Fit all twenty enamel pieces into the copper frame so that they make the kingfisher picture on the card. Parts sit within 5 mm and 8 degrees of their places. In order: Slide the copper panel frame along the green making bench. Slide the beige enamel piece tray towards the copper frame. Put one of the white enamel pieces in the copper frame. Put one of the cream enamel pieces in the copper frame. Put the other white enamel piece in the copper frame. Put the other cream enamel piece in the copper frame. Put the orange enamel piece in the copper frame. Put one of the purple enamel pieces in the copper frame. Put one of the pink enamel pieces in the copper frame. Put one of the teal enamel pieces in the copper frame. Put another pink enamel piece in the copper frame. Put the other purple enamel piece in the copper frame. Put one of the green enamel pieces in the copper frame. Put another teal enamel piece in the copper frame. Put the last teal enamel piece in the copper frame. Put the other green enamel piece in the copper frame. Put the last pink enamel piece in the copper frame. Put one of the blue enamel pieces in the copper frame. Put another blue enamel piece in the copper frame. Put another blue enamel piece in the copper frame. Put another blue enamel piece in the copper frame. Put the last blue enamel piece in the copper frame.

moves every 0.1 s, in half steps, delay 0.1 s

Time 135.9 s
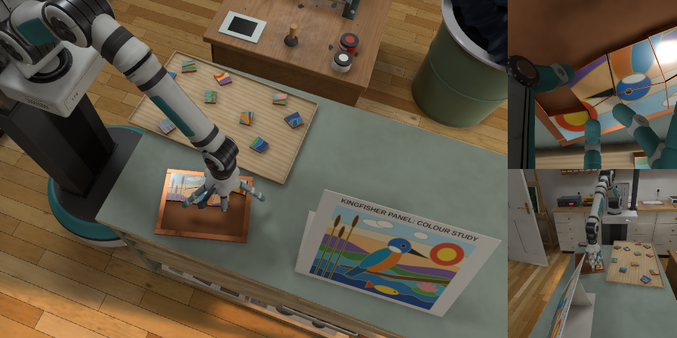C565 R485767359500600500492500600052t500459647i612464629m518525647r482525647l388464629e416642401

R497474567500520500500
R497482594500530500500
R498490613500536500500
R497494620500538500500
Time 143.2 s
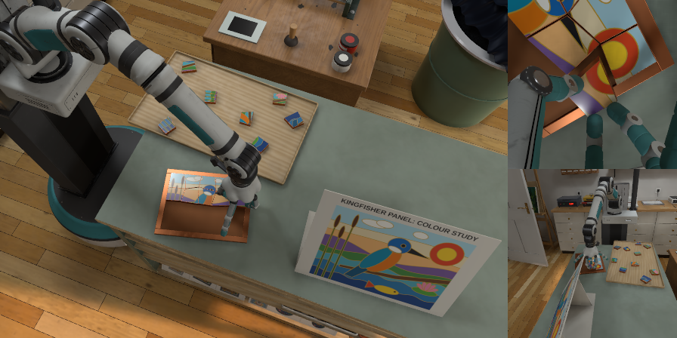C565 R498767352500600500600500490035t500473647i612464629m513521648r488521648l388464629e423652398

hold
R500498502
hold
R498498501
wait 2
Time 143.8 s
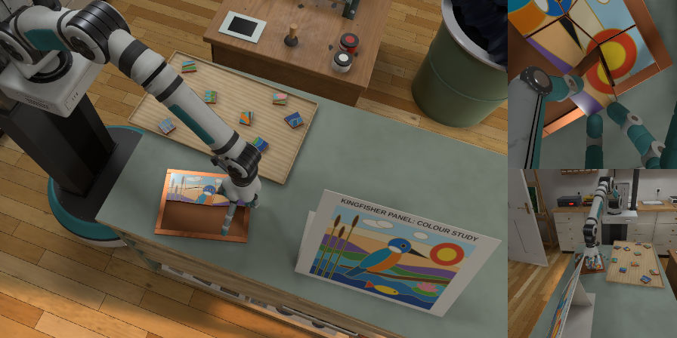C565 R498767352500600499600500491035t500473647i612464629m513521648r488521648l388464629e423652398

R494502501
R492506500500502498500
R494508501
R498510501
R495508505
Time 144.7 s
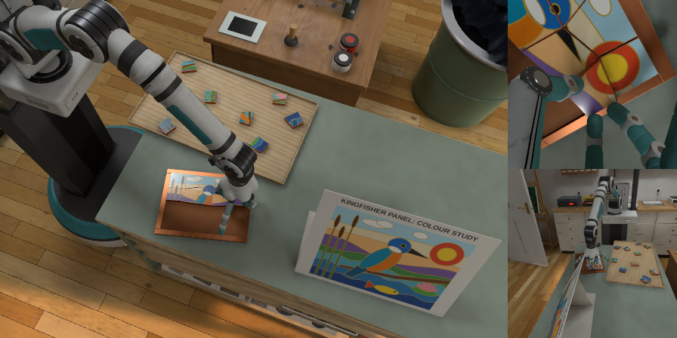C565 R496770354501600499599499490035t500473647i612464629m513521648r488521648l388464629e422651398

R498506500
R500506500
R502502500
hold
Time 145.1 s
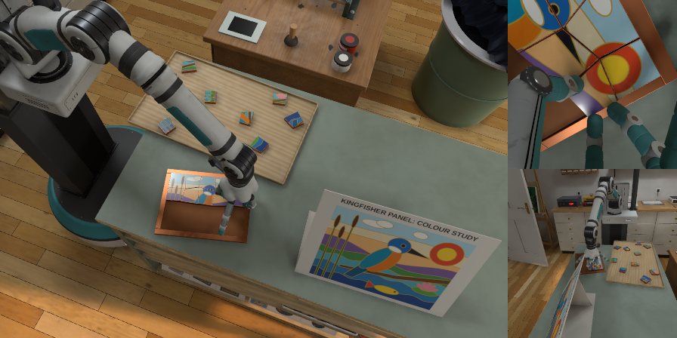C565 R497771354500600500599500490035t500473646i612464629m513521648r488521648l388464629e423653398

R500496500500500500500
hold
hold
hold
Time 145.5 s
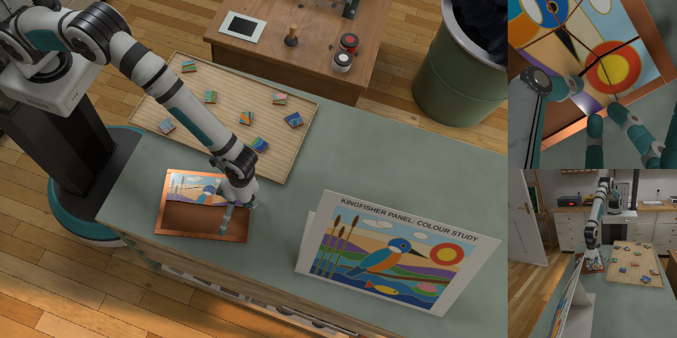C565 R497771354500600500599500490035t500473646i612464629m513521648r488521648l388464629e423653398

Rt500488500m503505500r497505500
Rt500491499
Rt500492498m503505500r497505500
Rt500490500m503504500r496503500
Rt500494501m502501499r497500499
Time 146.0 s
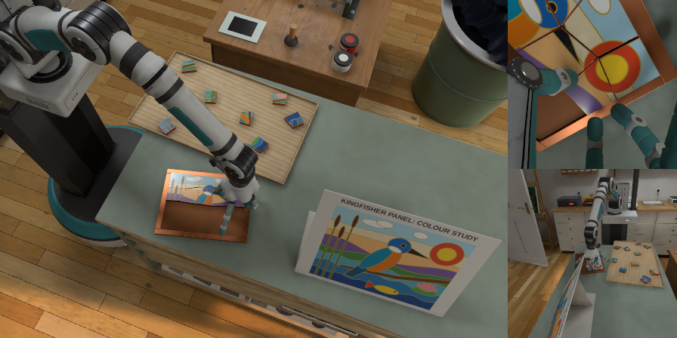C565 R497771354500600500599500490047t500464645i612464629m516525648r486525648l388464629e423653398

Rt500496502m501500499
Rt500500501
Rr499500499
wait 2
R498488501
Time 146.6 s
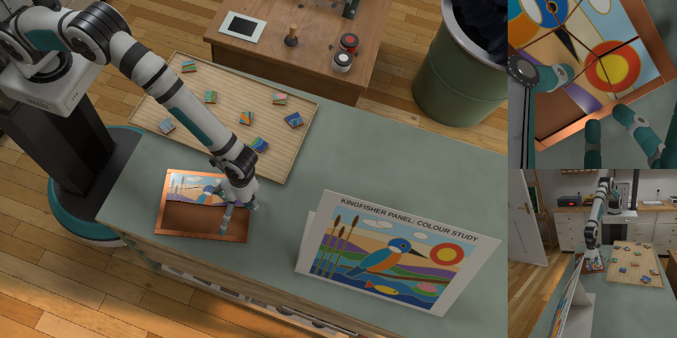C565 R497771354500600500599500490052t500459647i612464629m517525647r483525647l388464629e423653398

R497478503
R494470517500508500500
R488468534500516500500
R479472563500530500500
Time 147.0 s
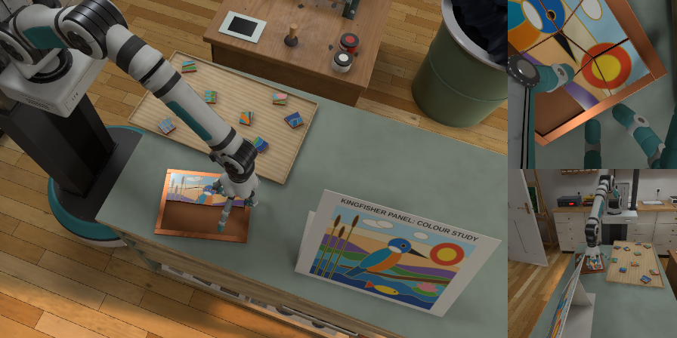C565 R496766357500600500599499484052t500459647i612464629m517525647r482525646l388464629e421647401

R473480588502542500500
R469488606502548500500
R467496614500552500500
R466498617500554500500
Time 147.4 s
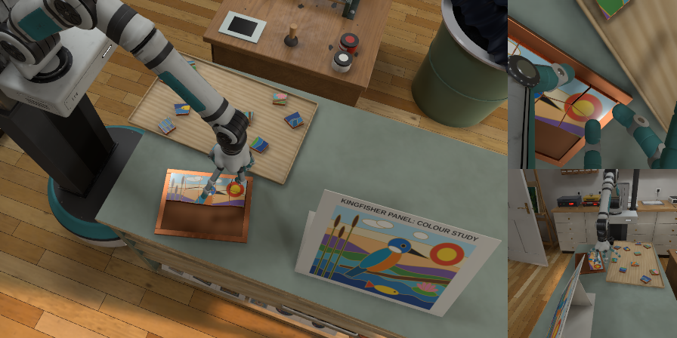C565 R490763380501600499587499450052t500459647i612464629m517525647r482525647l388464629e417636412

R466498617502554500500
R465498615502556500500
R465498615502556500500
R465498615502554500500
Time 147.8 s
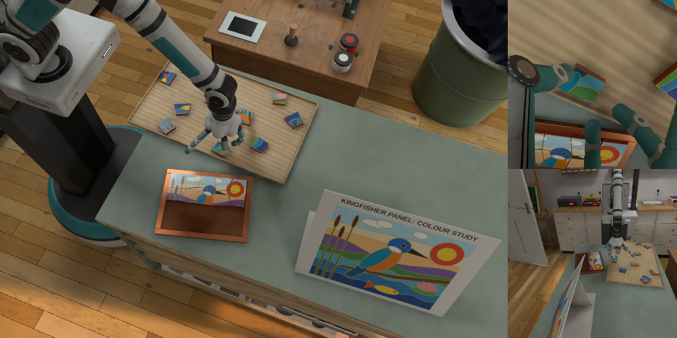C565 R484763402500600499563499422052t500459647i612464629m517525647r482525647l388464629e413630421

R465500615502554500500
R465500615502556500500
R465502613502554500500
R470506604502548500500
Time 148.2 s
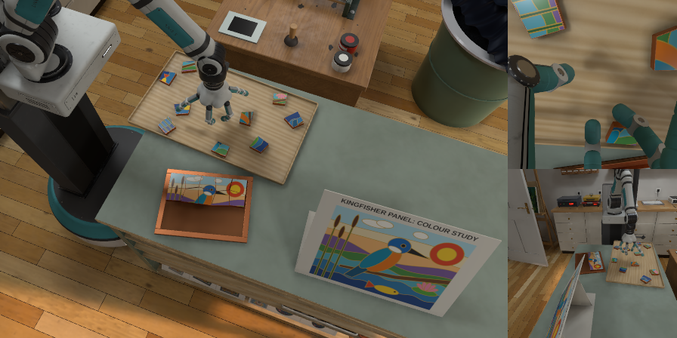C565 R476764432500600499521499402052t500459647i612464629m517525647r482525646l388464629e408624435

R473510588502542500500
R481512563502532499500
R485510540502520499500
R492506519500510500500
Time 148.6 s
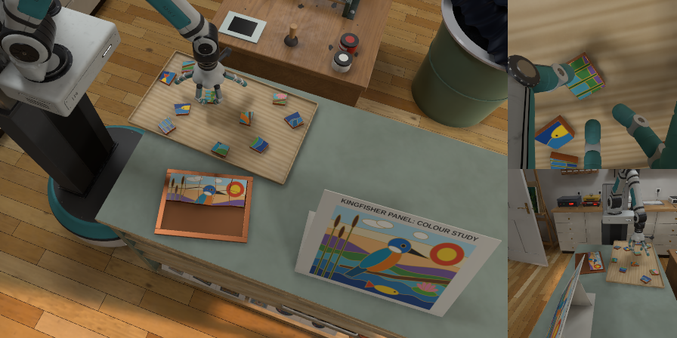C565 R471766447500600500496500400052t500459647i612464629m517525647r482525646l388464629e408624442

hold
hold
hold
hold
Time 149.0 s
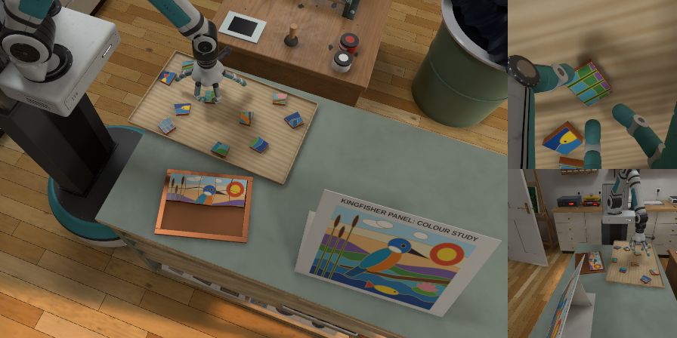C565 R471767447500600499495499400052t500459647i612464629m517525647r482525646l388464629e408624442

hold
R497496497
hold
R499498498
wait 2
